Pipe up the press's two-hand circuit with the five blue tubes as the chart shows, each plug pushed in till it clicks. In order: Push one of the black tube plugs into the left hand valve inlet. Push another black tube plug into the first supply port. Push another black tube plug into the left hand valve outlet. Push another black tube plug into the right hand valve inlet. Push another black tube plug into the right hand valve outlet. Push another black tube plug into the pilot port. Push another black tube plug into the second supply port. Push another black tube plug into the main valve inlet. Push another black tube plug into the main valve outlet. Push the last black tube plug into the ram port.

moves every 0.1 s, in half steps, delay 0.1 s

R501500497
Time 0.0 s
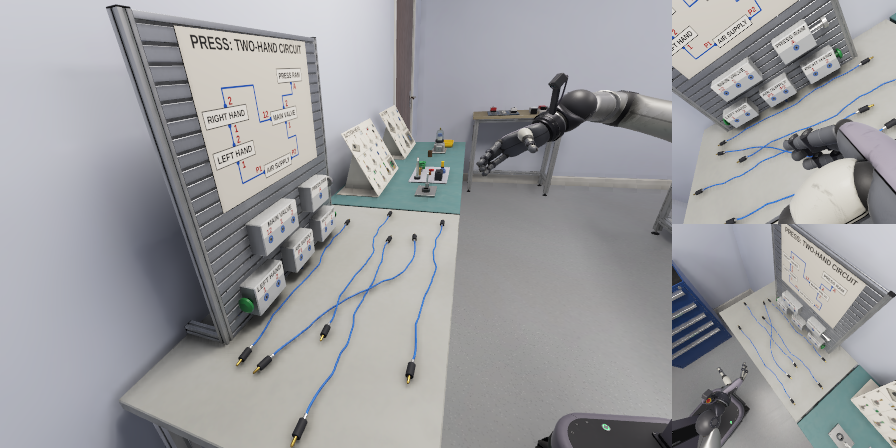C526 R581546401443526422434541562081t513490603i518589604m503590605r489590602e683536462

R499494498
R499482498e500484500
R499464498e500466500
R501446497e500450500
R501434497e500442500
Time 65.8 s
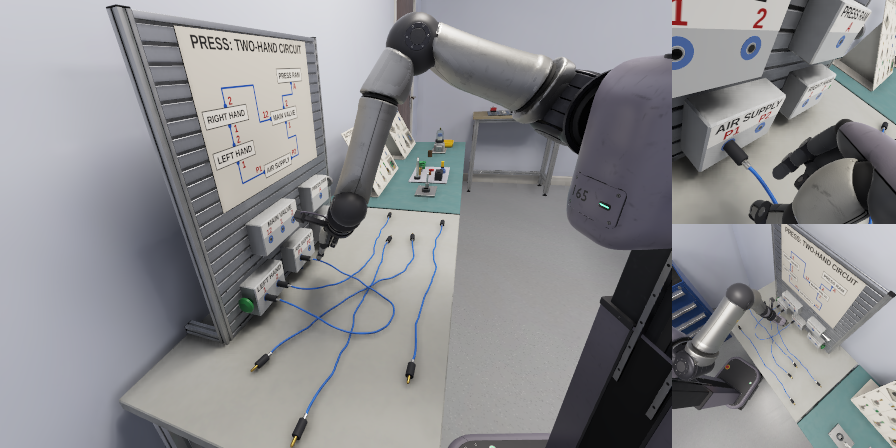C526 R483597409462592502505500600013t513521604i512557605m505536562r492534555e531493392

R571492606505448459500
R568496604507448460500
R565498604510448460500
R564500602514448462500
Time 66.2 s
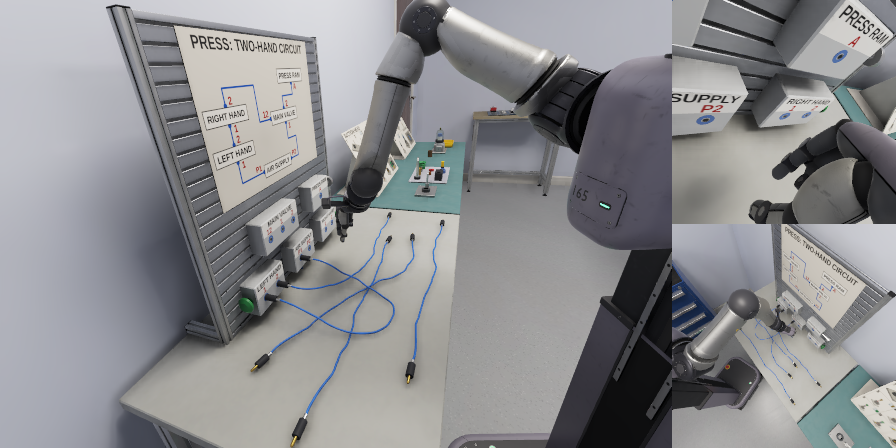C526 R496597427485599496475500597013t513522604i513557605m505536562r492534556e539486404

R564500602517448462500
R564502602519448466500
R565506604522448466500
R566510603525448469500
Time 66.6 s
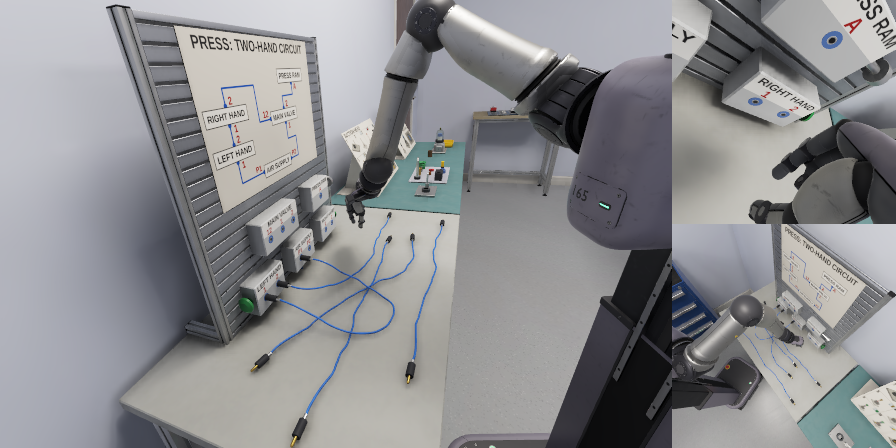C526 R507597445506600505446500584013t513522604i513557605m505536562r492534556e543485410

R566512603527448470500
R566516603530450473500
R568518604531450475500
R570524605532450479500
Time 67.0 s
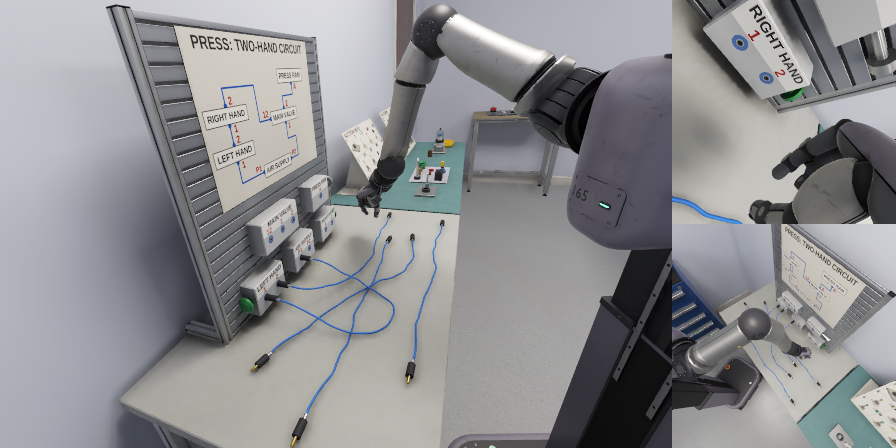C526 R519599464520595524423500564013t513522604i513557605m505536562r492534556e548487420

R571530609531452482500e562546583
R567534600529456486500e563552578
R557536587524464489500e556554565
R543534565520474493500e543550551
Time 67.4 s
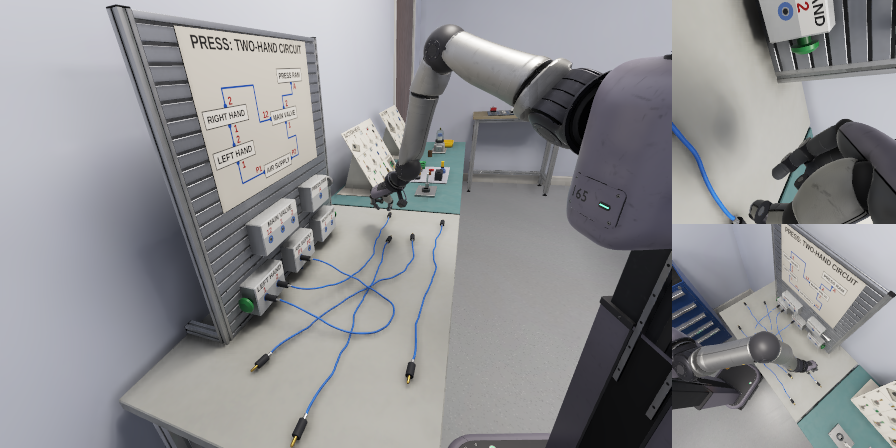C526 R531605483520587545409500541013t513522604i513557605m505536562r492534556e557494433

R529530546514482495500
R516520528
hold
hold
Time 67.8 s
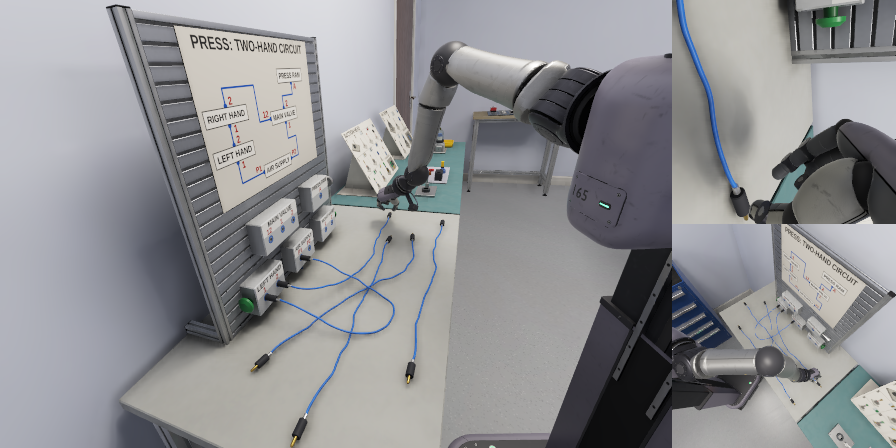C526 R535609491518583553405500531013t513522604i513557605m505536562r492534556e563501440

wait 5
R498498497
hold
hold
hold
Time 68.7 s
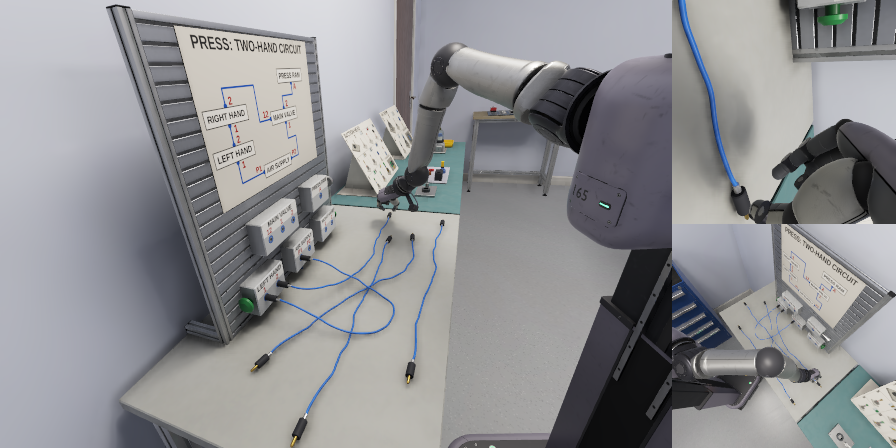C526 R535610491517583553405500531013t513522604i513557605m505536562r492534556e563502440

R503514510
R505532524
R509542533500502500500
R511542534
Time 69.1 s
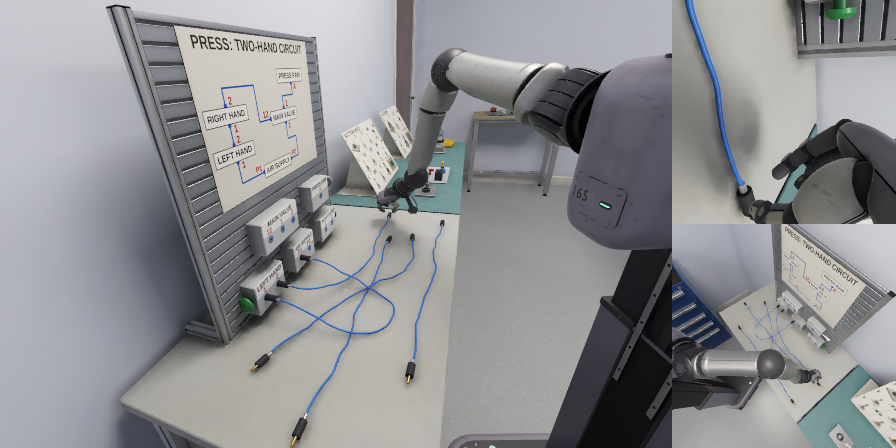C526 R536613493518583553405500531013t513522604i513557605m505536562r492534556e564505441

R510532527
R508522517
R506510508
R502504503
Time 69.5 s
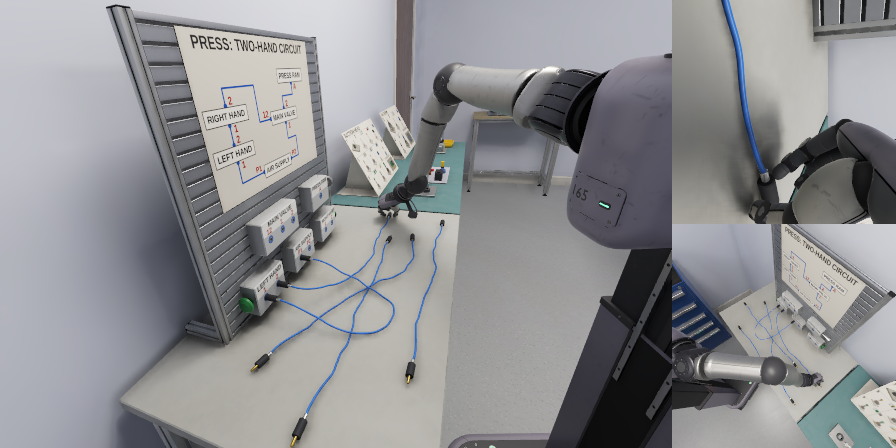C526 R537618498518583553405500532013t513522604i513557605m505536562r492534556e566512444

hold
hold
hold
Rt500505500i500495500
hold
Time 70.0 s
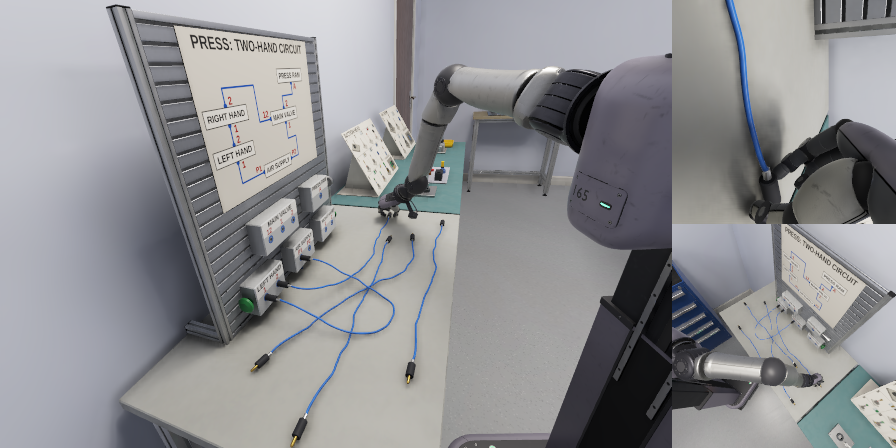C526 R537619498518583553405500532012t512522604i513557605m505536562r492534556e567513444

Ri500495500
R500500497t501505500i501494500
Rt500504500i501493500
Rt500504500i501493500
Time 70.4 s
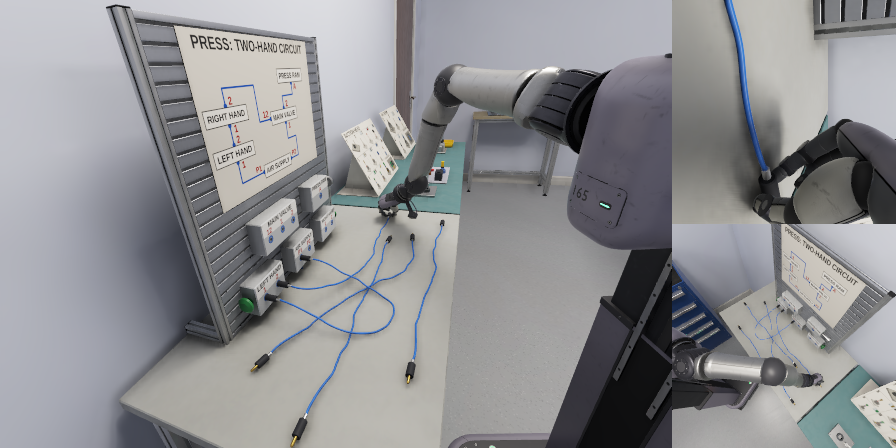C526 R537619498518583554405500532005t512527605i513553606m505536562r492534556e567513444

Rt500501500i501495499
Rt501510496i502487495m500500499r500500499
Rt502519492i504478490m500500497r500500497
Rt503526488i505474487
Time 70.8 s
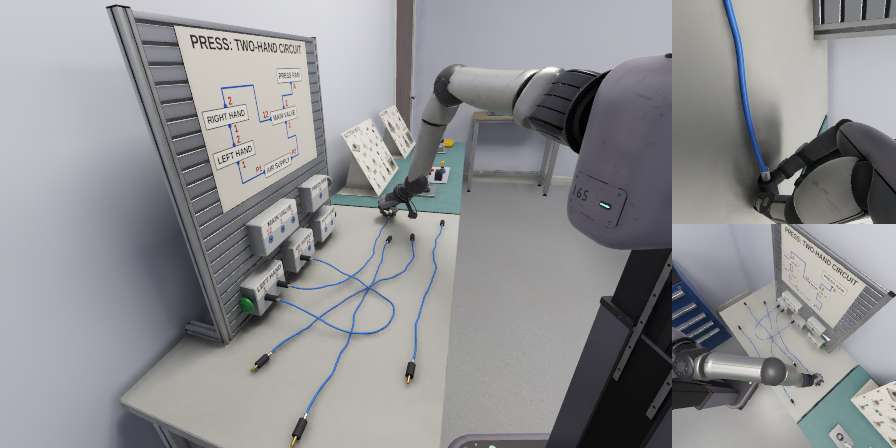C526 R537619498518583554405500532002t512528604i513550606m505537562r492534555e567513444

Rt503525489m500500497
Rm500500497r500500498
Rr500500498
Rt504524489m500500497r500500498
R502500499
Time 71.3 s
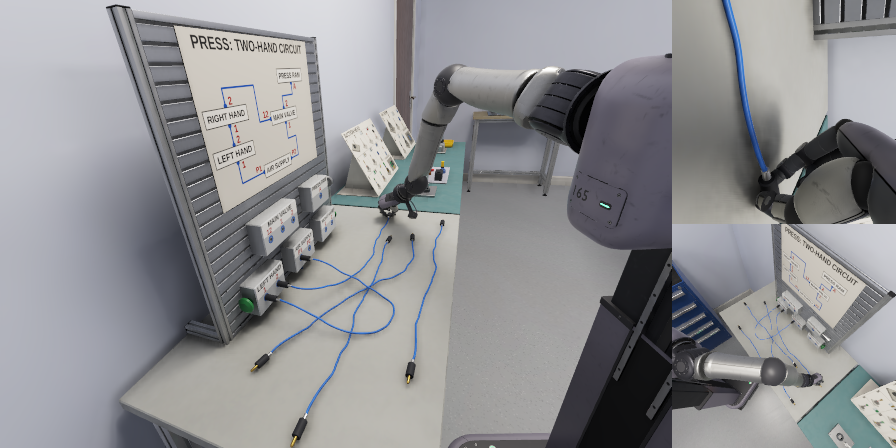C526 R537619498518583554405500532001t512530604i513550606m506537557r492534551e567513444

Rm500500497r500500498
R500492497502498499500
R498478497503496500500
R487462490508488504500t504521492i504478490m500501498r500501498
R476452481516478511500t503513495i502485494
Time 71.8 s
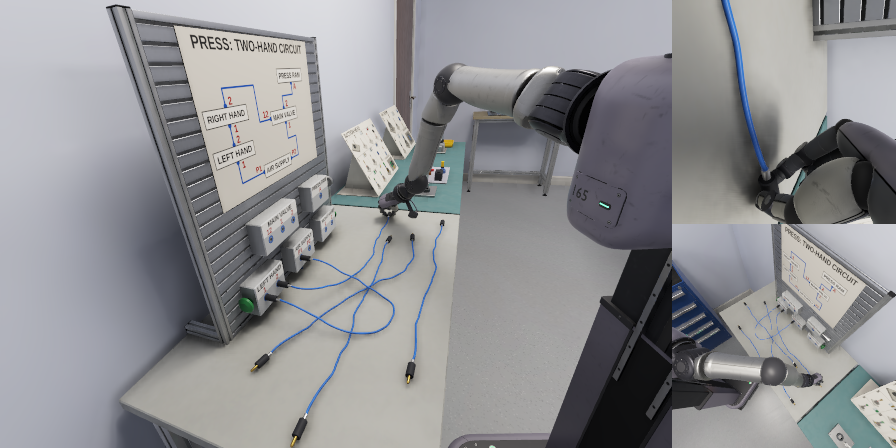C526 R537618498517582554405500531001t512530604i514550606m506537554r492534549e567512444

R462450466524466519500t503511497i502488496
R448458454530454527500t502511496r500501499
R440468443531446532500t501513495i502487495
R436476433525438531500t501516494i502484494e526526515
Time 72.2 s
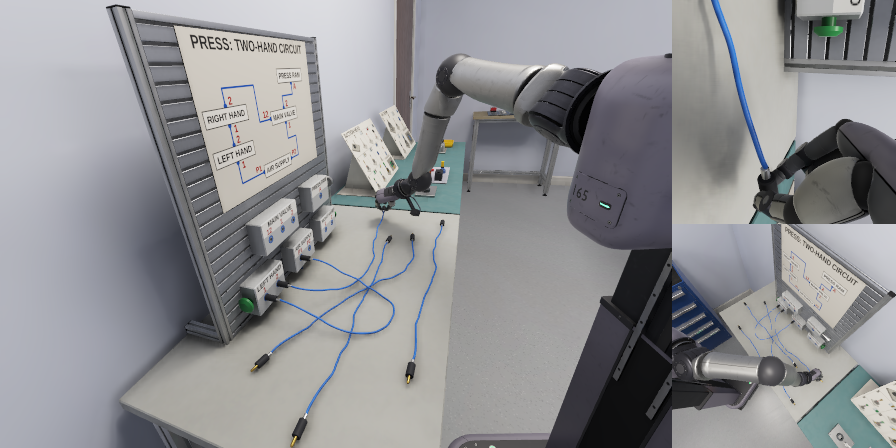C526 R531610494500576565402488513003t514528604i514550606m506538552r492535548e568508444

R436482428517432522500t502518493i503482492
R437486425507428512500t502520492i504480491
R441490424500426497500t502523491i504478490
R444492425496428485500t503525489i505476488
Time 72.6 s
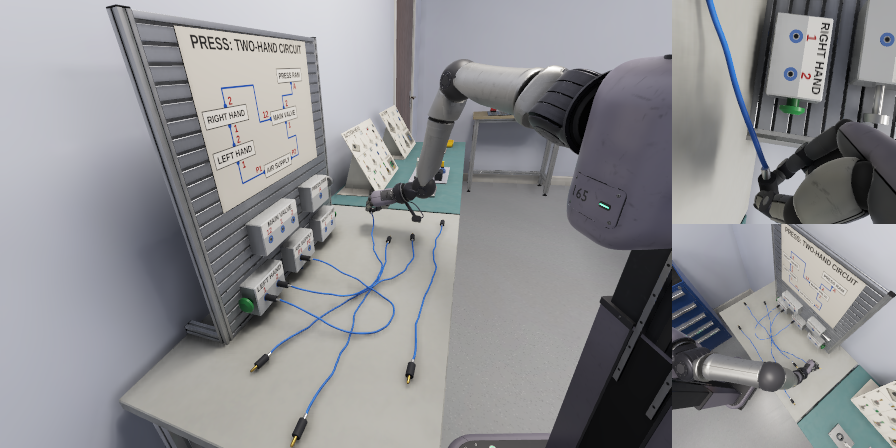C526 R518606483464565567407475474002t513529604i513549605m506538552r492536547e571511445

R448494424495428474500
R451494424496430468500
R454496422500432463500
R455498416503434463500
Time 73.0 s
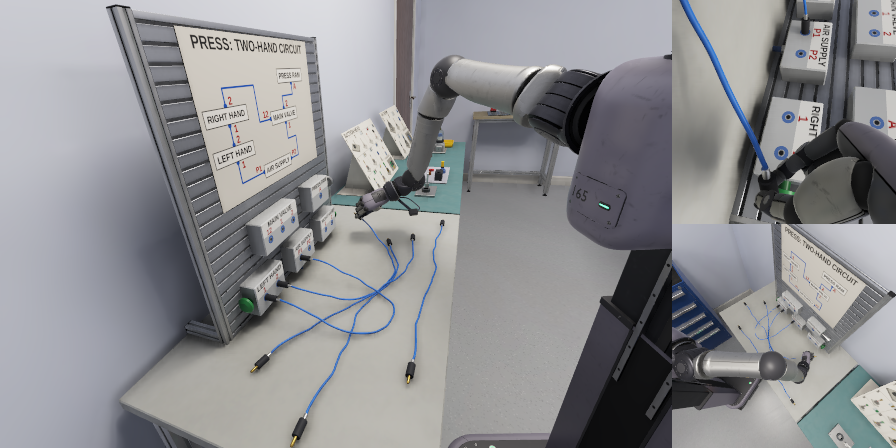C526 R508605470448572546423484438002t513529604i513549605m506538552r492536547e563508441

R455500416505438469500t502518493i503482493
R456502423505444476500t501511496i502489496r500501499
R459504441504456485500
R462506466504470492500i502488496
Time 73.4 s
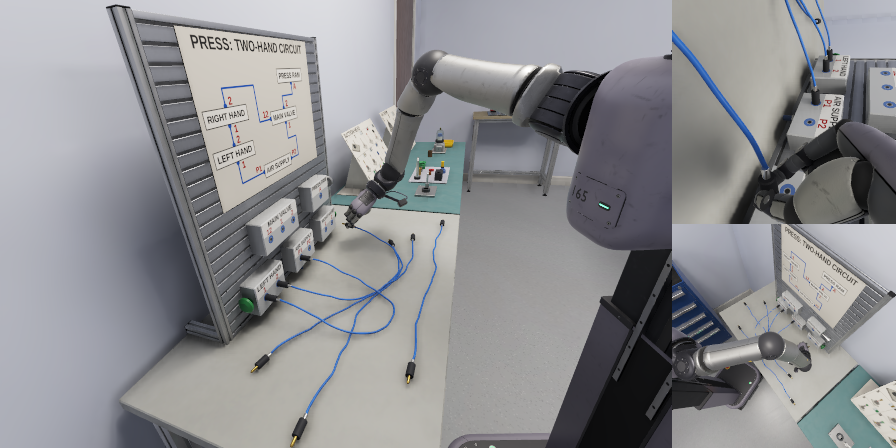C526 R500605456448581528449497414002t513529604i513550606m506538552r492536547e550505432

R471504484500484497500
R482502493500492500500
hold
hold
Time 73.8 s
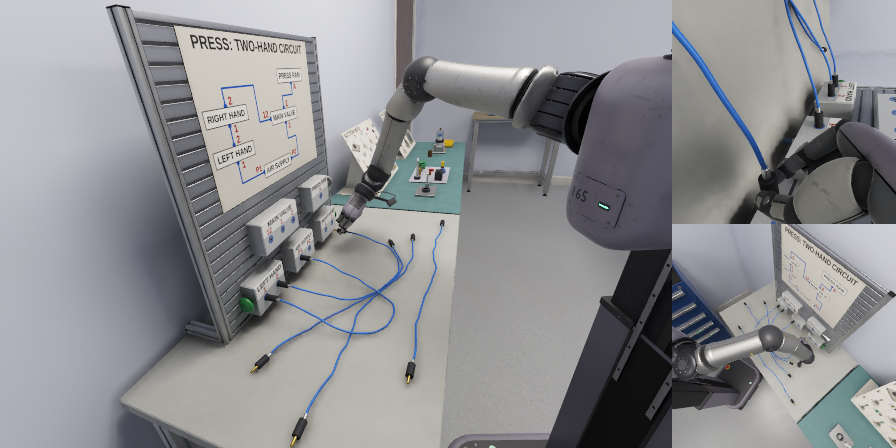C526 R495607452448583522462500408002t513529604i513550606m506538552r492537546e545508428

hold
hold
R492496503499496498500
R483496508498490494500
R477496509498490494500
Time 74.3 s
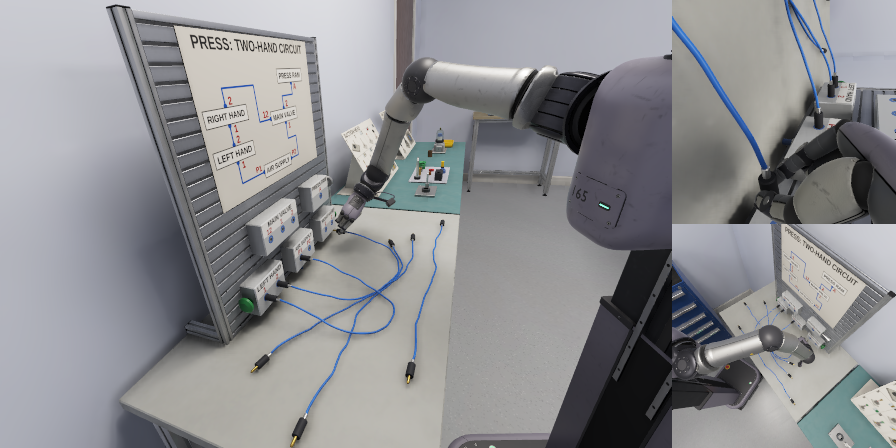C526 R494607452448583521462500407002t513529604i513550606m506538552r492537546e545509428

R476498508
R480498507
R484498505
R490498503
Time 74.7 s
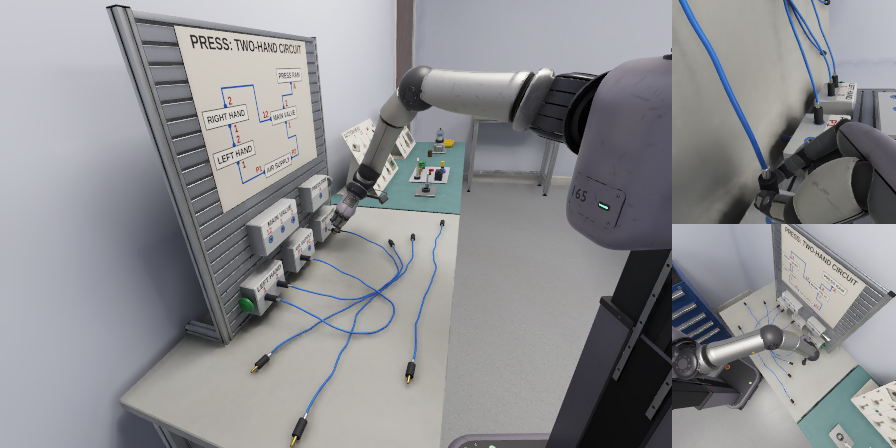C526 R490606453449584518467500406002t513529604i513550606m506538552r492537546e543512427

R491498502
hold
hold
hold
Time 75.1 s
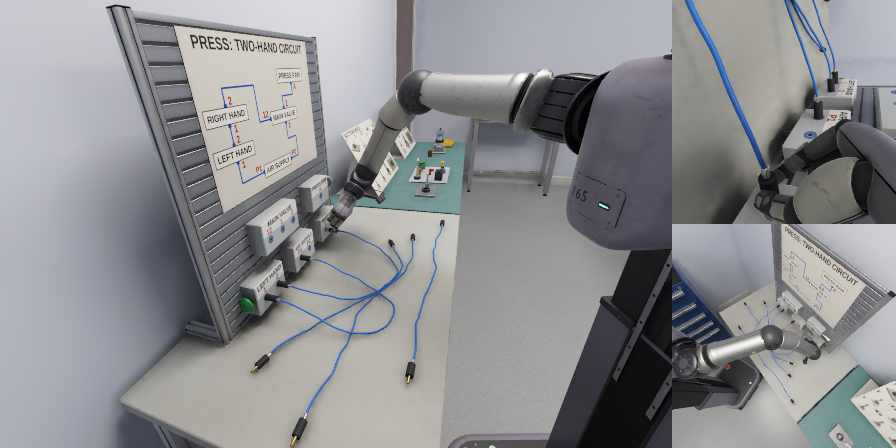C526 R488606454449584518467500406002t513529604i513550606m506538552r492537546e543514427

hold
R496498501
R490498503t500509497i502489496
R485498504t500508498i502490497
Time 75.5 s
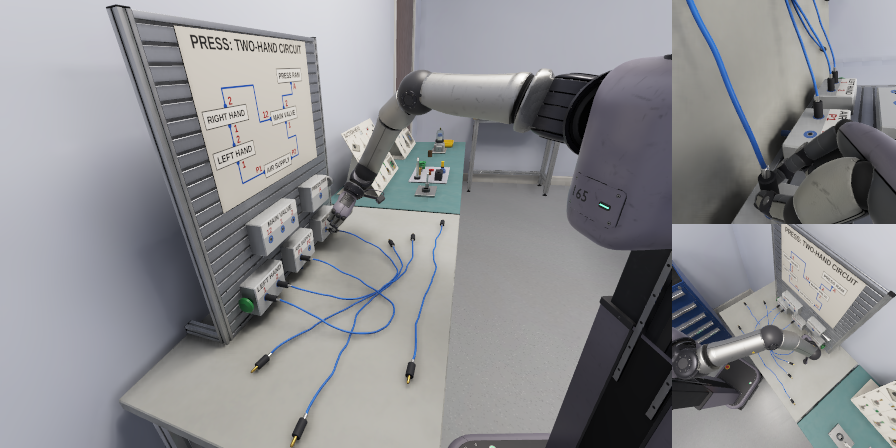C526 R488606454449584518467500406002t514529604i513550606m506538552r492537546e543514427

R484498505t500510497i502488496
R485498504t500512497i502487496
Rt500513496i502487495
Rt500514495i502485494
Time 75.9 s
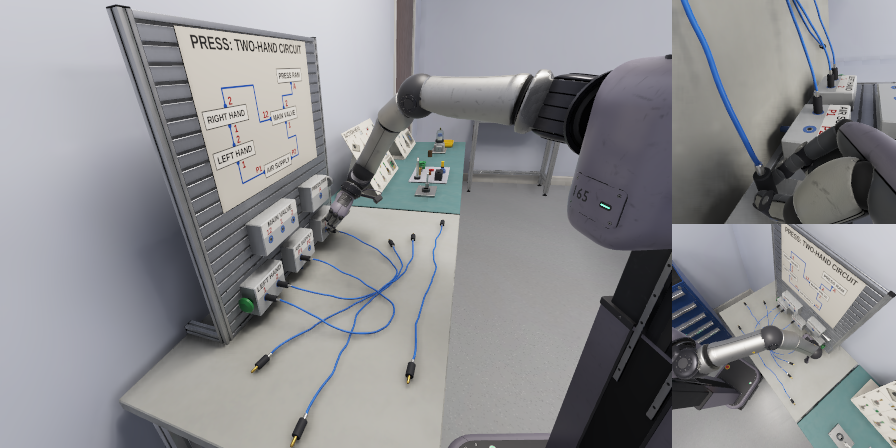C526 R486606455449584518467500406002t514529604i514550606m506538552r492537546e542516427

Rt500516494i502484493
Ri502483493
hold
Rt500508498i502492498
